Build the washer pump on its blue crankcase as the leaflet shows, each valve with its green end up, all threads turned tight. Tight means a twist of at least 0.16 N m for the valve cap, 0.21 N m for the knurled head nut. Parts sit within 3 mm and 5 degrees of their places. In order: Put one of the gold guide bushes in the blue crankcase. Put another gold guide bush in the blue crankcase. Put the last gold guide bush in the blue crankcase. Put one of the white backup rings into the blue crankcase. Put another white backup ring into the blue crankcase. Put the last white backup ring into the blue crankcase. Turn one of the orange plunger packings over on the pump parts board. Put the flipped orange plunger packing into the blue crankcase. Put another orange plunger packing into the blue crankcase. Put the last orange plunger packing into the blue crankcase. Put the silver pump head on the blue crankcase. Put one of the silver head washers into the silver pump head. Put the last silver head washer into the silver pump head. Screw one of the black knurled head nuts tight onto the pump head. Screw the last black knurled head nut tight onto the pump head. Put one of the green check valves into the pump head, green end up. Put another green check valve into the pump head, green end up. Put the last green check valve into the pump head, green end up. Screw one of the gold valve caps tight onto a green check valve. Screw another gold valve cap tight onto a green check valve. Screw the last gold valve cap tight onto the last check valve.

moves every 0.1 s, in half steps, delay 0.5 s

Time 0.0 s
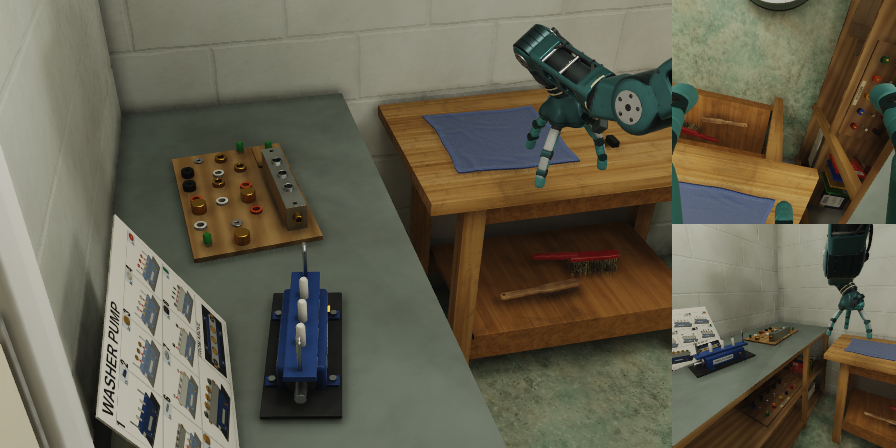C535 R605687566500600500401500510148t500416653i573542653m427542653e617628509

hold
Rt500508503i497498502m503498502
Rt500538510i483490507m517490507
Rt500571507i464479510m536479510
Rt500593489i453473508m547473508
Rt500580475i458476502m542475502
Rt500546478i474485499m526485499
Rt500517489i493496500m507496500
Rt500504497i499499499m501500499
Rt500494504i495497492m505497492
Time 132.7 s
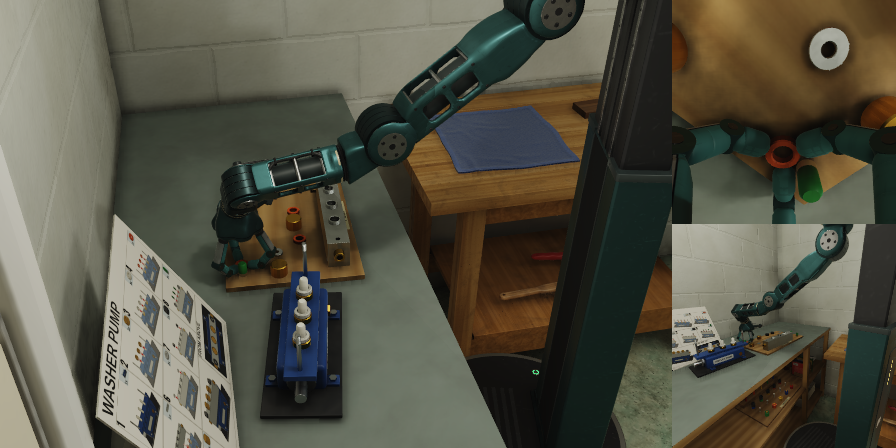C535 R450732543500600500538500408023t500479636i517510637m484509637e519658542

R501490502m504497498
R500484500
R500480500i496497497m504497497
R502476499
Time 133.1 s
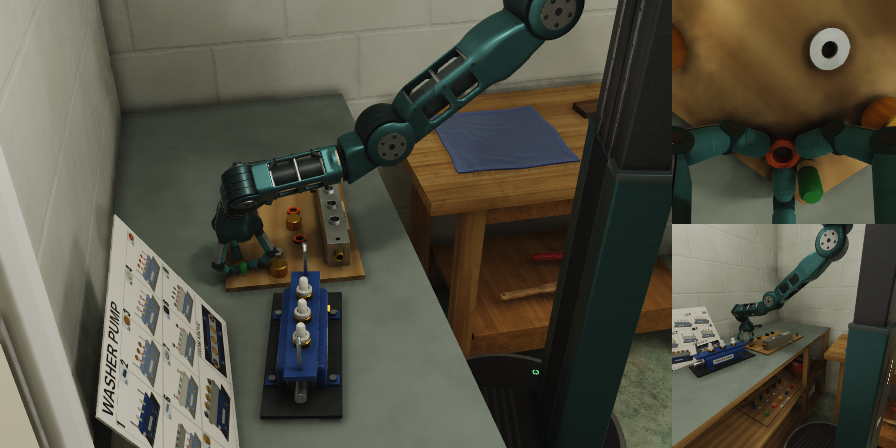C535 R450732543500600500538500408022t500479635i516509635m484509635e519658542

R500472500
R500468500
R500464500
R500458500
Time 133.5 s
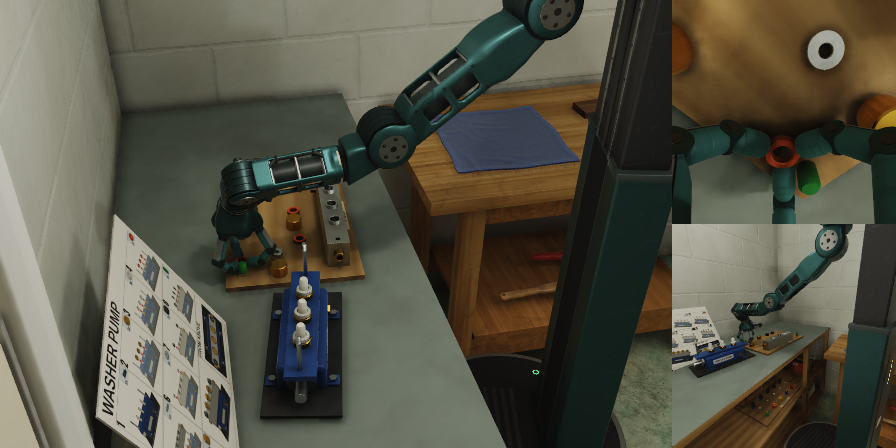C535 R450729543500600500538500408022t500479635i516509636m484509636e520660542

R500442500
R503426498
R511422481500492500500
R517428461500482500500
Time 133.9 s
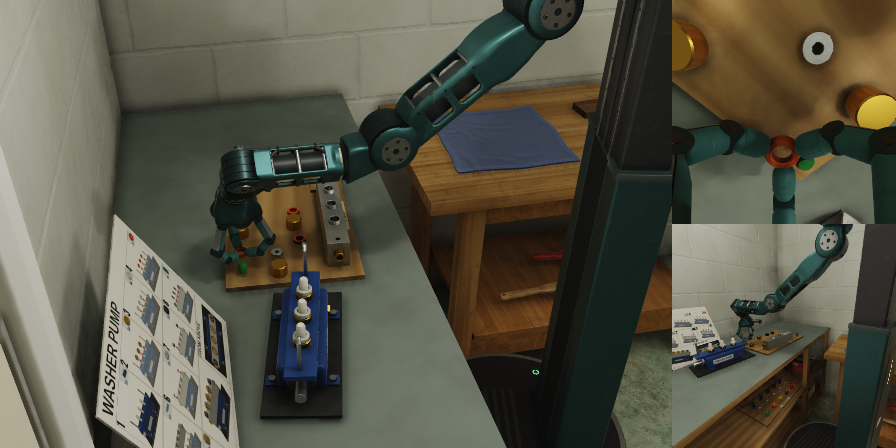C535 R450722543500600500538500408022t500479635i516509635m484509635e521661542

R527448440502474499500
R534468424502468499500
R538484416499464498500
R538492416499464498500
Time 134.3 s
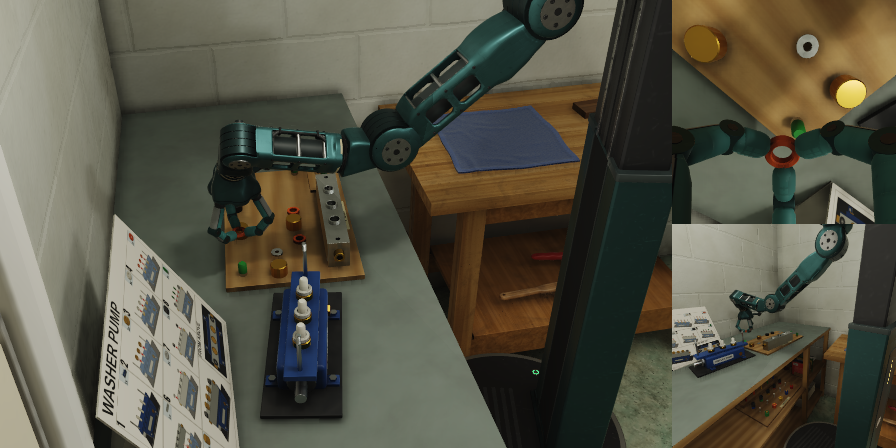C535 R451707541499600499540500408022t500479635i516509635m484509635e522661542

R538498419500464500500
R537498417500464500500
R537500417499464498500
R538500416499464498500
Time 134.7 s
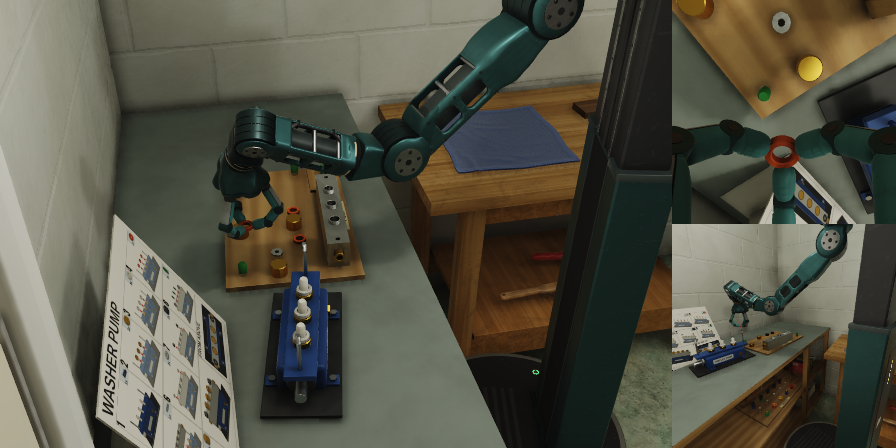C535 R458699526500600500560500420022t500479635i516509635m484509635e527664535

R537500417500464500500
R537500417498464501500
R538502419498464501500
R538502422500466500500
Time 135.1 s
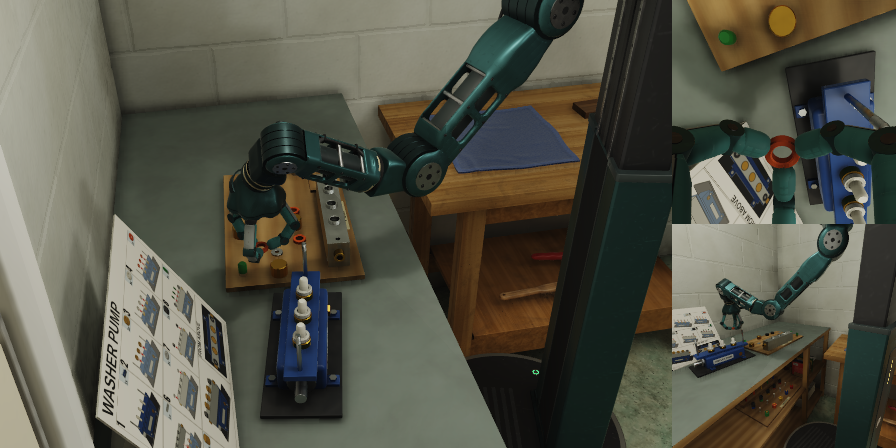C535 R467699506500600500582500442022t500479635i516509635m484509635e533667528

R533502428499468498500
R527504438499472498500
R523506449498478501500i496496498m504497498
R519506459498482501500i496496498m504497498
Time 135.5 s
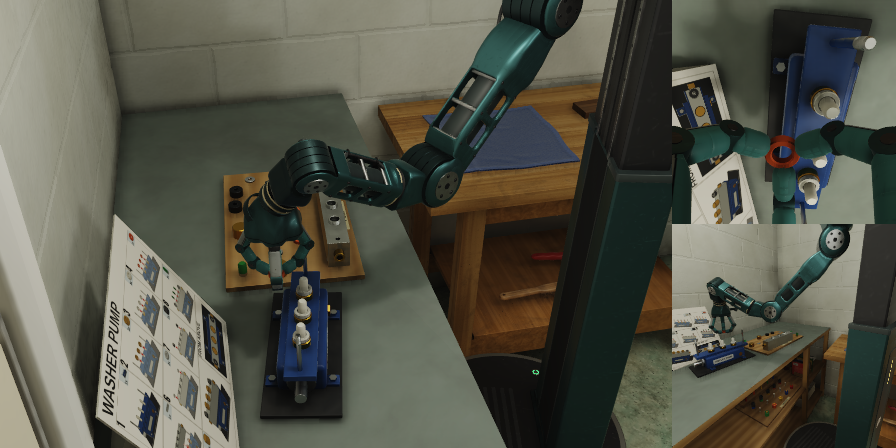C535 R475699490500600500593500463022t500479635i516509635m484509635e539667521

R513508472499488498500i496496498m504497498
R508508481499492498500i496496497m504497497
Ri496496497m504496497
R502502499i496496497m504496497
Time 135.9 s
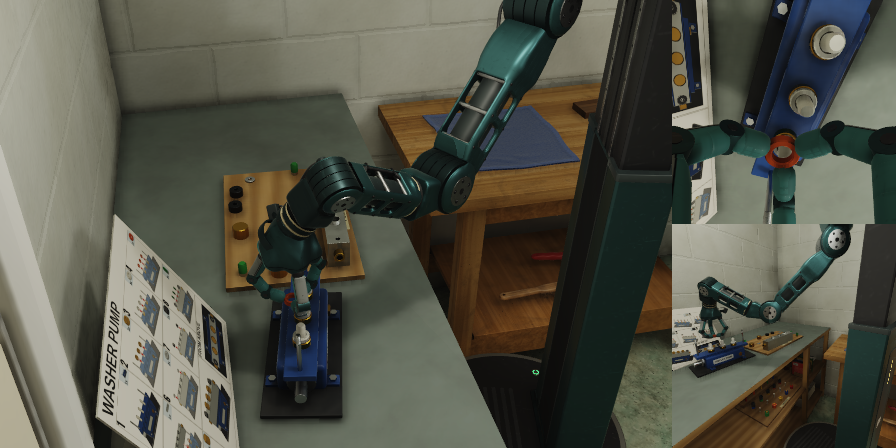C535 R481700476500600500599500484022t500479635i516509635m484509635e542667516

Ri496496497m503496498
Ri496496497m503496498
R500500500i496496497m503496497
R498510501501500502500i496496497m504496497
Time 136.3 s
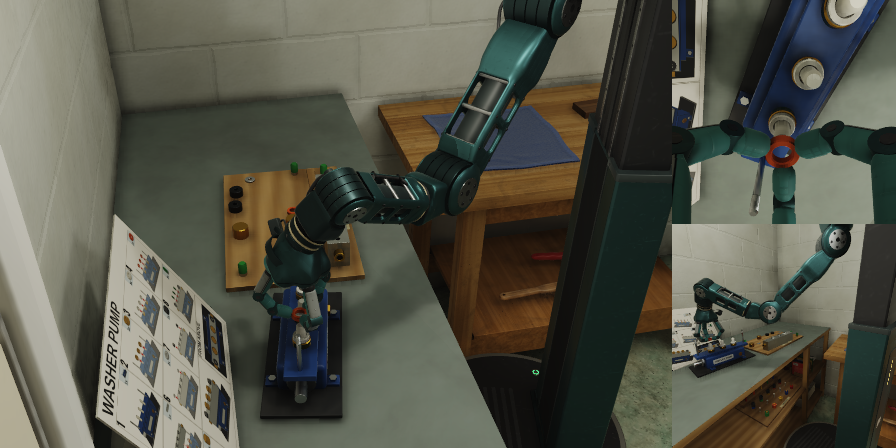C535 R483701471501600500600499491022t500479635i516509636m484509635e543666514

R498520501504500502500i497496497m504496497
R498522501i496496497m503496498
R500518500i497496497m503496498
R500514500i497496497m503496498
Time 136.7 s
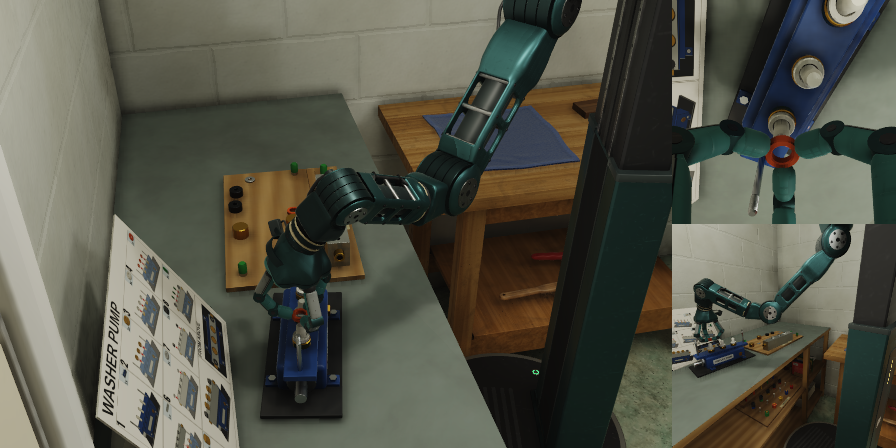C535 R483701471500600499600499490022t500479635i516509636m484509636e543667515

R500512500i497496497m503496497
R500508500i496496497m503496497
Ri496496498m503496498
R500506500i497496498m503496498
